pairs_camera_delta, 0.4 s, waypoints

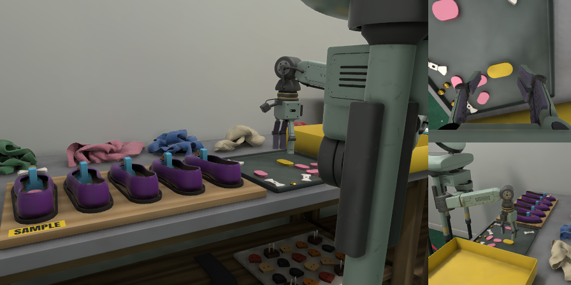R 223 14 1088, -1 98 20, -22 -20 95, 73. Base. Camera 1131, 1 -98 -21

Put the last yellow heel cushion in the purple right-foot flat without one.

position x=+5 y=+10 z=+4 rotation rx=+0.4 ry=+0.0 rz=-0.2 | base forward=+0 left=+0 turn_left=+0.0
